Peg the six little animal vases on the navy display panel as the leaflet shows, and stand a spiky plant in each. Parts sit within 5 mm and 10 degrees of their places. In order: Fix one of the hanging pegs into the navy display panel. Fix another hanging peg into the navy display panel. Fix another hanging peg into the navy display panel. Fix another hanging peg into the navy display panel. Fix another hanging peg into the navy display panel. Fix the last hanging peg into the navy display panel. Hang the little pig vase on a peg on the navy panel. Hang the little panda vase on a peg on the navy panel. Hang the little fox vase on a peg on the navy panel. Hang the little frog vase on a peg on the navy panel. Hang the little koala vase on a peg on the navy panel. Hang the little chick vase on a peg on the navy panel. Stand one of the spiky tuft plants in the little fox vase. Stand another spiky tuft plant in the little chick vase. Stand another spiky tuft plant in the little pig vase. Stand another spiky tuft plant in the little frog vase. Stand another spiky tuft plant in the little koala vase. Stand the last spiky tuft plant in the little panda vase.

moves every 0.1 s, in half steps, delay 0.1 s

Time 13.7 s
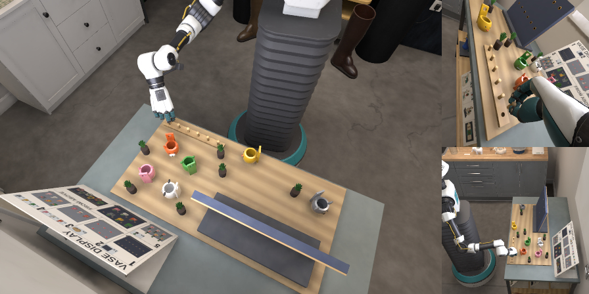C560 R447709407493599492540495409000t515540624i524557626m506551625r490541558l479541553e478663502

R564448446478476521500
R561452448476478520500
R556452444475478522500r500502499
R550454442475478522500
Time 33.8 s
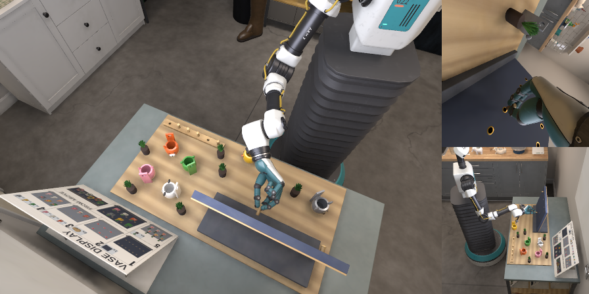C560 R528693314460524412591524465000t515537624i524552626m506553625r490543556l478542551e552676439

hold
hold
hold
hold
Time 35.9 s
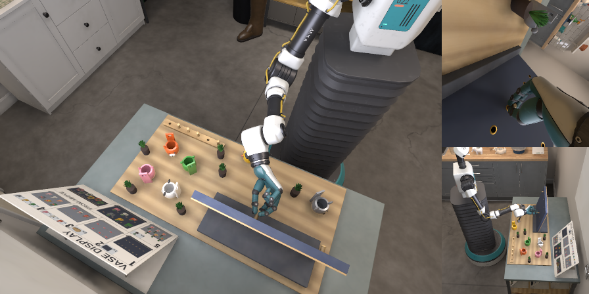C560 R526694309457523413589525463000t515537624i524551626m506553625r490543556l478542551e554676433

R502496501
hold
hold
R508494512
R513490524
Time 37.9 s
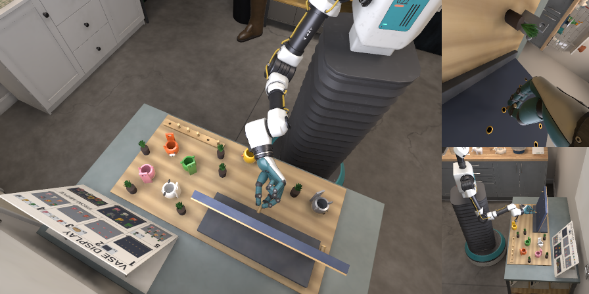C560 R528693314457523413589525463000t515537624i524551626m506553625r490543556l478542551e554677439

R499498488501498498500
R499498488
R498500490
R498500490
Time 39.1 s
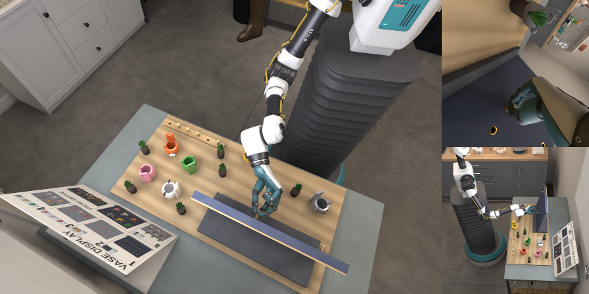C560 R525695308458524412590524463000t515537624i524551626m506553625r490543556l478542551e553675432

R498500490
R498500490
hold
R501498498
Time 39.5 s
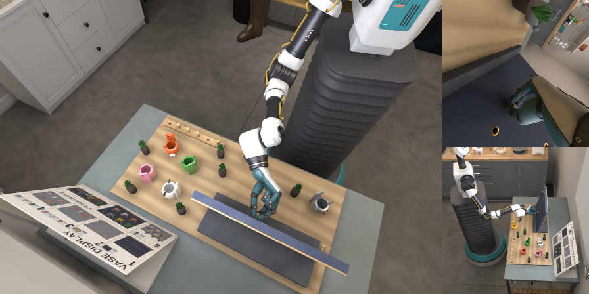C560 R525695306458524412590524463000t515537624i524551626m506553625r490543556l478542551e553675430

hold
hold
R504496502
R503496503t500504498i499500499m500500499r500499502l500500501
Rt500496500i499506500m500508500r500499504l501498503
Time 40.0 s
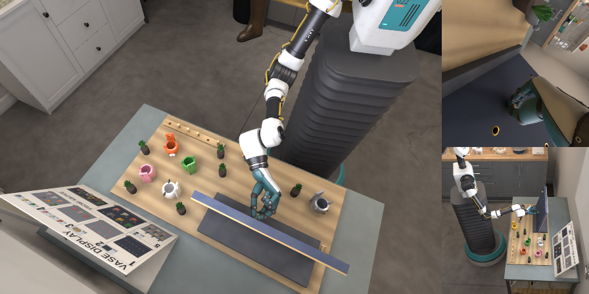C560 R525695306458524412590524463000t515537624i524551626m506553625r490543556l478542551e553675430

R505496504t500490500i500514500m500513500r500497507l501498507
R508494510t500489501m500512501r500499505l500499504
R511490518t500493501i500509500l500500502
R517490521r500500502l500500502
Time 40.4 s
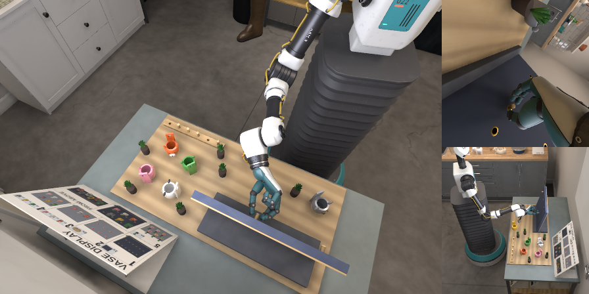C560 R526695308458524412590524463024t515527624i524565626m506567625r490541562l478540557e553676432

R522492519r500500502
R527498508r500500502
R526500496r500500502l500500501
R517502492
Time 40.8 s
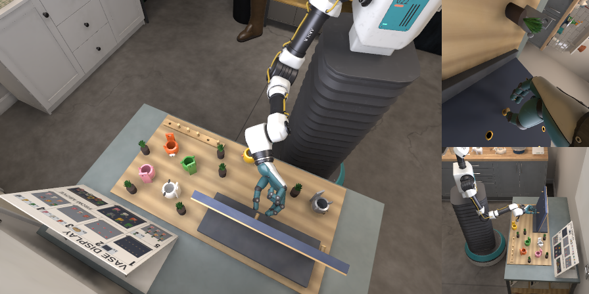C560 R530694310458524412590524463026t515526625i524567626m506567625r490541565l478540559e556677434

R506500492
R500500491
R498500490
R497500492
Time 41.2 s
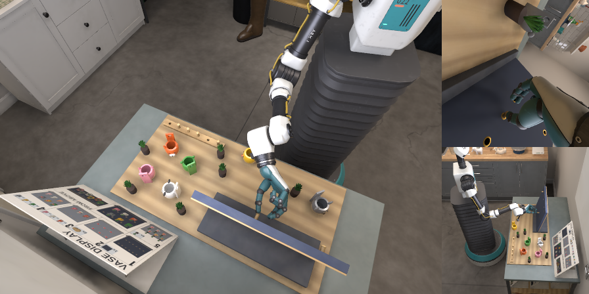C560 R530695308458524412590525463026t515526625i524567626m506567625r490541566l478540559e557677432

R499498493
hold
hold
hold
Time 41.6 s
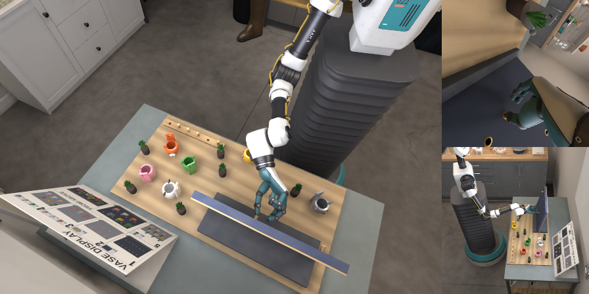C560 R530695307458524412590525463026t515526625i524567626m506567625r490541566l478540559e557677431

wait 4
R503496503
R505496504
R506496505
R508496501
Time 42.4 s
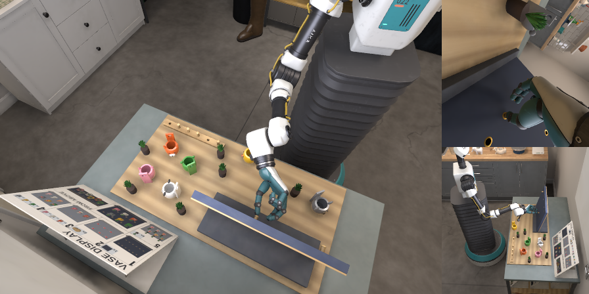C560 R530695307458524412590525463026t515526625i524567626m506567625r490541566l478540559e557677432

hold
R503496497
hold
R501498498
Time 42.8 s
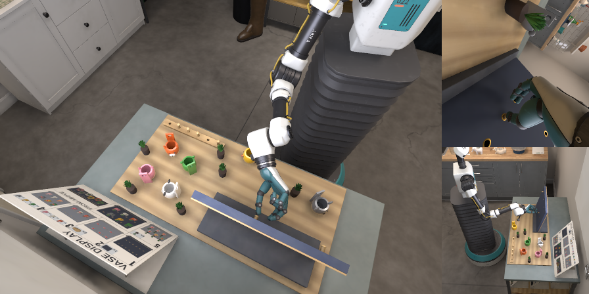C560 R531695307458524412590524463026t515526625i524567626m506567625r490541566l478540559e558677431

R501498498
hold
R501496498
R501498498
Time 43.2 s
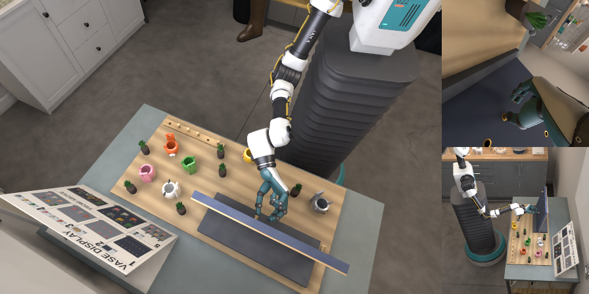C560 R531696307458524412590524463026t515527625i524567626m506567625r490541566l478540559e558677431

R502498501t499500499
hold
hold
R502496501
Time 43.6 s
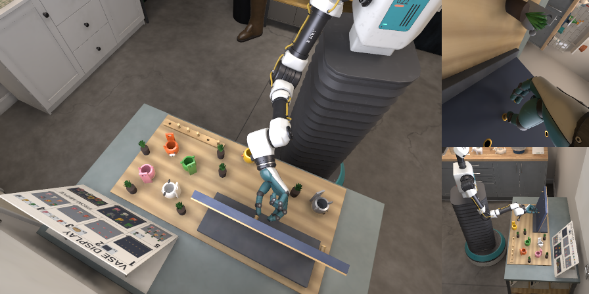C560 R531696307458524412590524463025t515527624i524567626m506567625r490541566l478540559e558677431

Rt500500501
hold
hold
R502494514501500498500
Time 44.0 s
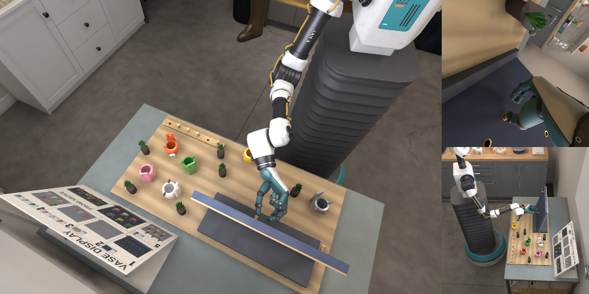C560 R531696307458524412590525463025t515527625i524567626m506567625r490541566l478540559e558677431

R500490529505500494500t501500500
R479490541514500489500
R455490546521502483500
R439492552525502478500
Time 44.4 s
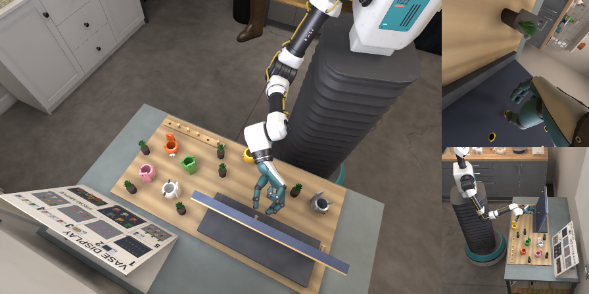C560 R528695313459532414591522465025t515527625i524567626m506567625r490541566l478540559e554677435

R436492554526504477500
R432490559528506477500
R435490561530508478500
R437490562530508478500
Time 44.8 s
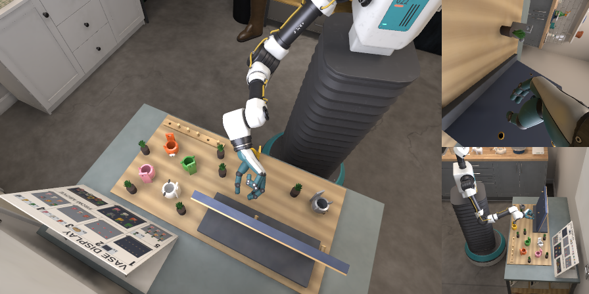C560 R512695327464557426593512464025t515527625i524567626m506567625r490541566l478540559e533665444

R439490562530508478500
R438490564529510480500
R439492567531510481500
R441496572531510481500
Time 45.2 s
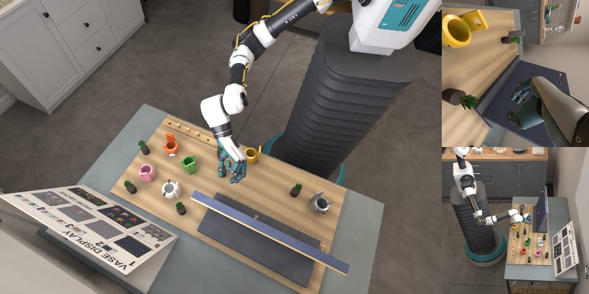C560 R499694341470576442591506460025t515527625i524567626m506567625r490541566l478540559e521652450

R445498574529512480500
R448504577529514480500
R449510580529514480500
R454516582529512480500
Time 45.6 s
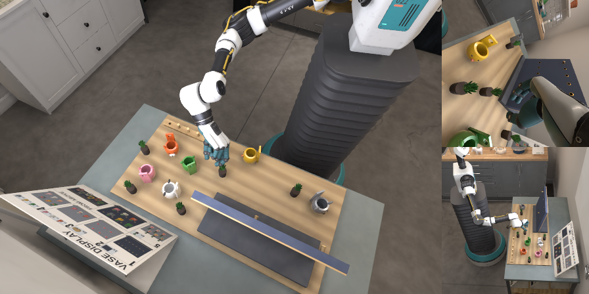C560 R488696358478590462588502452025t515527625i524567626m506567625r490541566l478540559e513641454

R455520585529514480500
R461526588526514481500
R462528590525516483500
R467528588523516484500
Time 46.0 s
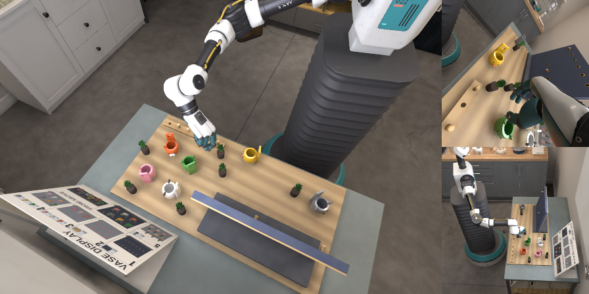C560 R479703377488598482583499444025t515527625i524567626m506567625r490541566l478540559e511635457

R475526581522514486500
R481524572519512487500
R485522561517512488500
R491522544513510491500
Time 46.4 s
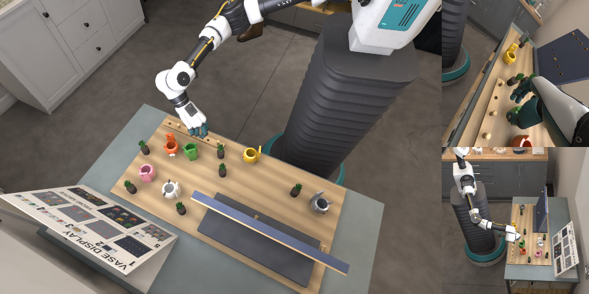C560 R474708391496600494577499437025t515527625i524567626m506567625r490541566l478540559e510634458

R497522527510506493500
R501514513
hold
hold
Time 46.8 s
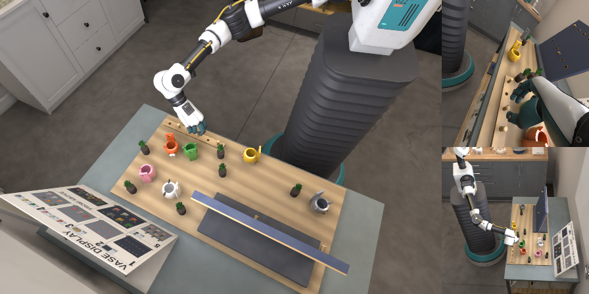C560 R473712397501600500575499434025t515527625i524567626m506567625r490541566l478540559e511637457

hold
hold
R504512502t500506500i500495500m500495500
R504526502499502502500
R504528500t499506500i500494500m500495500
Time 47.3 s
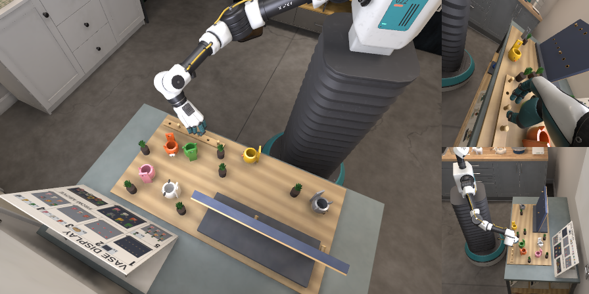C560 R473715397500600499575500434017t516531625i524563626m506564625r490541566l478540559e512639455

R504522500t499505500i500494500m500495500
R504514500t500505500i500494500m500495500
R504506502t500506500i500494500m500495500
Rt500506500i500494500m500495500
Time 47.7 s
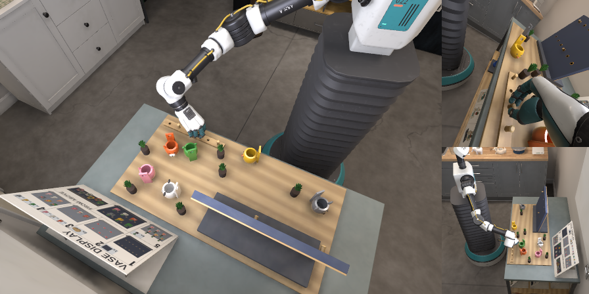C560 R473719397500600499575500433005t515537625i524556626m506558626r490541566l478540559e514642453

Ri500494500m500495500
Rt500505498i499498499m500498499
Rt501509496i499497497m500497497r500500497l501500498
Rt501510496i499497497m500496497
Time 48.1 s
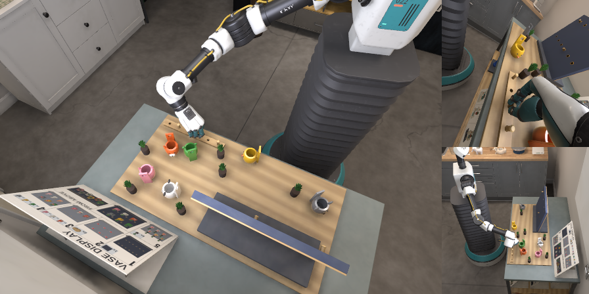C560 R473719397500600499575500433002t515538625i524553627m506556626r490541566l478540559e514642453

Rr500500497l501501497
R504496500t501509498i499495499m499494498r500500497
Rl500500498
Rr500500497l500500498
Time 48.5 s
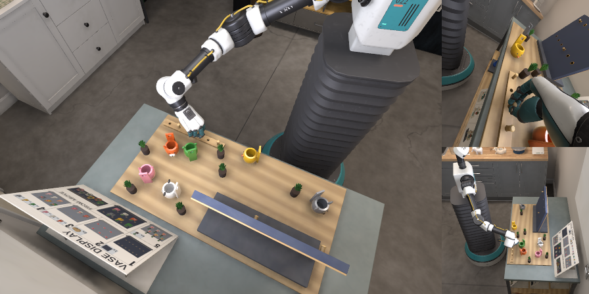C560 R473719397500600499575500433000t515540625i524553626m506557626r490541561l479540555e514642453

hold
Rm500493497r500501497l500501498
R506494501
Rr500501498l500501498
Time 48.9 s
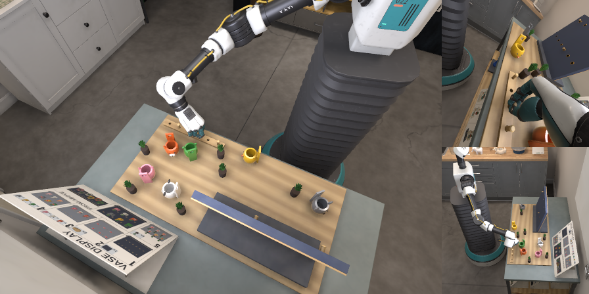C560 R473719397500600499575500433000t515540625i524552626m506556626r490541558l479541553e514642453

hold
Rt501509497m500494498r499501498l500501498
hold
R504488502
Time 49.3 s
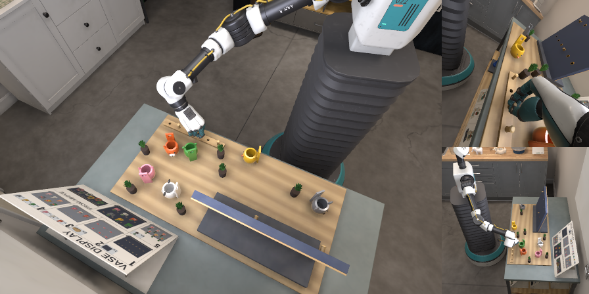C560 R473719397500600499575500433000t515540625i524552626m506556626r490542556l478542551e514642453

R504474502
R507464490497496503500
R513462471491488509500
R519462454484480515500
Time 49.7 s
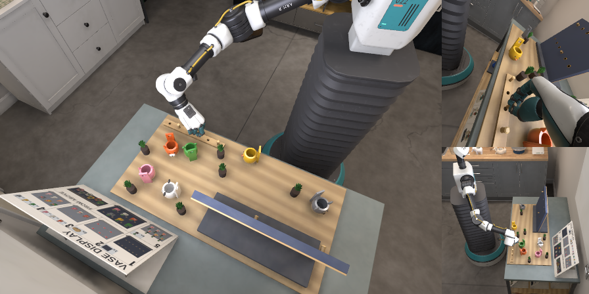C560 R474714394497600497577500436000t516541625i524552626m506556626r490542556l478542551e512638457

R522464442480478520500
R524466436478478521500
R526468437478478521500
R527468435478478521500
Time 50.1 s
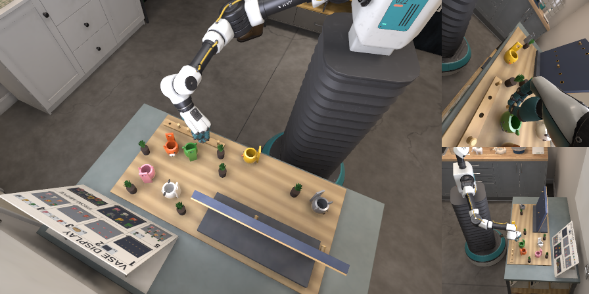C560 R478707381485597481586504449000t516541625i524552626m506556626r490542556l478542551e511636458

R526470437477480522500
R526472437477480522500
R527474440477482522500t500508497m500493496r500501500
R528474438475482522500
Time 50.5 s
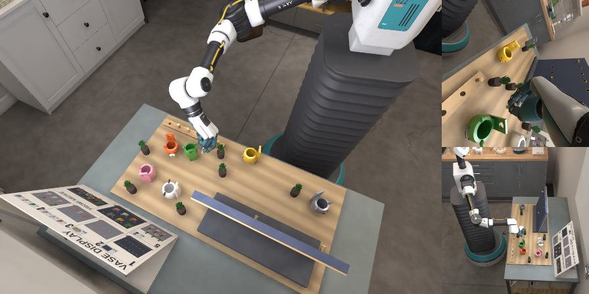C560 R482702368475590465591510460000t516541625i524552626m506556626r490542556l478542551e512637458

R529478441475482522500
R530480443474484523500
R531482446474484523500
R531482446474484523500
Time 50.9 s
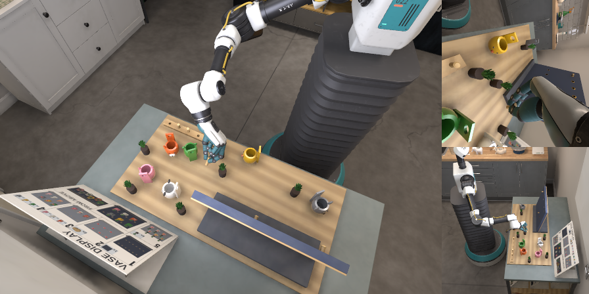C560 R487698355466577446593519469000t515540624i524552626m506556625r490543556l478542551e514641457

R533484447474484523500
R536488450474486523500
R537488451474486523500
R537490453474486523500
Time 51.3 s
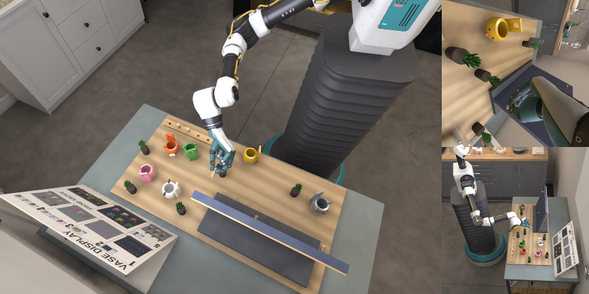C560 R494694342462557427592530475000t515540624i524552626m506556625r490543556l478542551e519650455

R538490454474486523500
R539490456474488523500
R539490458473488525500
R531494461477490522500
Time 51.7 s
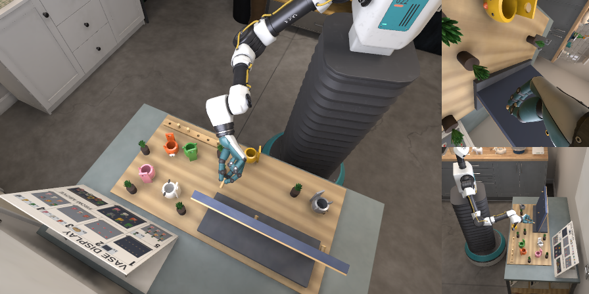C560 R500692333461538416589540477000t515540624i524552626m506556625r490543556l478542551e524657453

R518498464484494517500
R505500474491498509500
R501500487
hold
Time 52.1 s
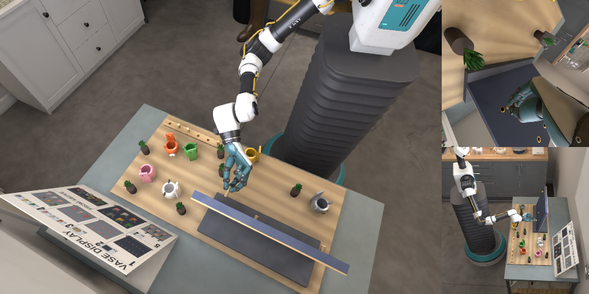C560 R503692326461525412585547476000t515540624i524552626m506556625r490543556l478542551e531663448

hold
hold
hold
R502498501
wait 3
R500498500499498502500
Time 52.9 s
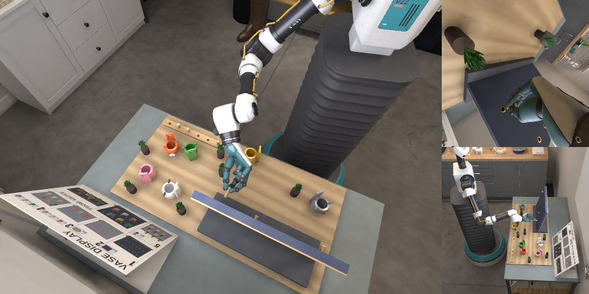C560 R503692327461526412585547476000t515540624i524552626m506556625r490543556l478542551e531663448

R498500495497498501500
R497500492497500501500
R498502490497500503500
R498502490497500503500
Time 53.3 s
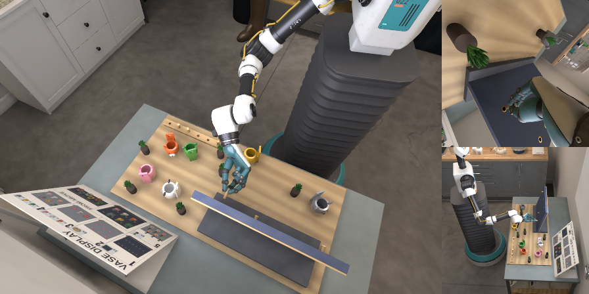C560 R502693325461523411585547475000t515540624i524552626m506556625r490543556l478542551e531664447

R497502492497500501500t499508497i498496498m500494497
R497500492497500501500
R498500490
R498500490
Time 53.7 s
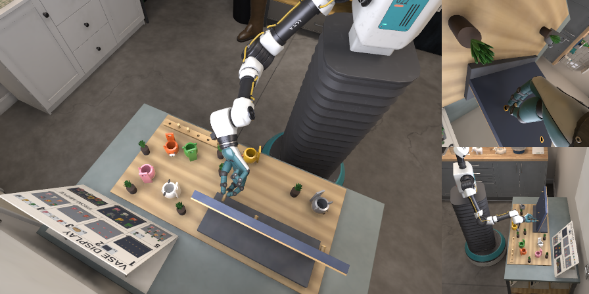C560 R501694323461521410584547475000t515540624i523552625m506556625r490543556l478542551e532664444

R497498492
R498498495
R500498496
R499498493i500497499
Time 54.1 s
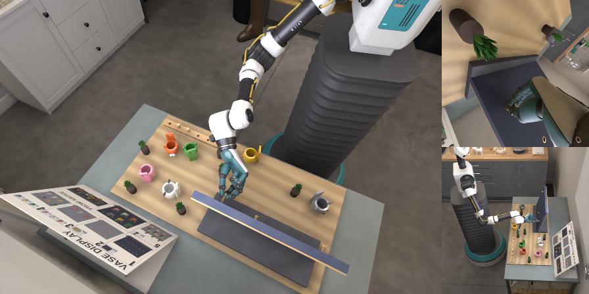C560 R500694322461522410584547475000t515540624i523551625m506556625r490543556l478542551e533665442

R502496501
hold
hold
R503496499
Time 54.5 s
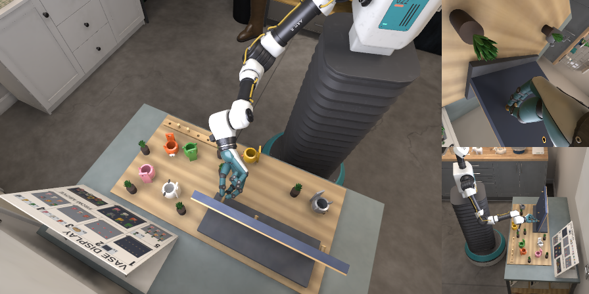C560 R500694322461521410584548475000t515540624i524551625m506556625r490543556l478542551e533664443

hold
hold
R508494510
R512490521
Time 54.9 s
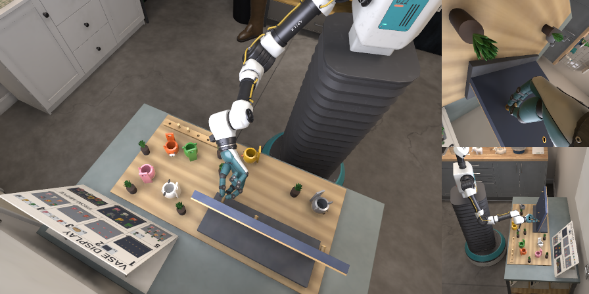C560 R500694322461521410584547475000t515540624i524551625m506556625r490543556l478542551e533665442

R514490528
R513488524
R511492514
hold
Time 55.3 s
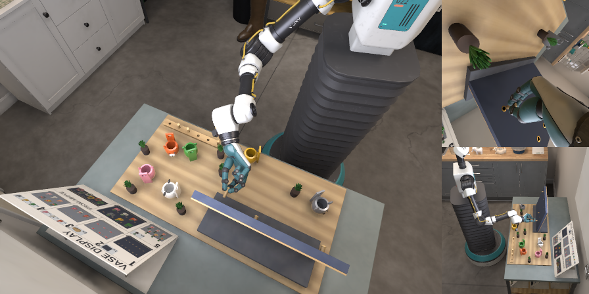C560 R503692327461521411584547475000t515540624i524551625m506556625r490543556l478542551e531663449

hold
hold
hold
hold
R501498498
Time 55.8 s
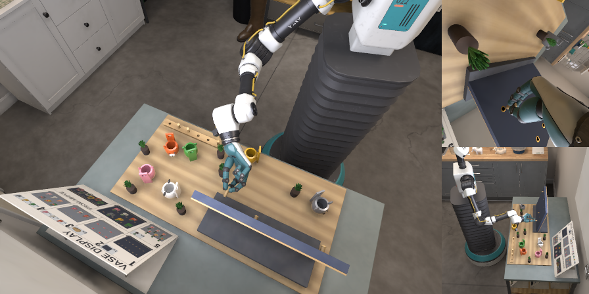C560 R503692327461521410584548475000t515540624i524551625m506556625r490543556l478542551e531663449

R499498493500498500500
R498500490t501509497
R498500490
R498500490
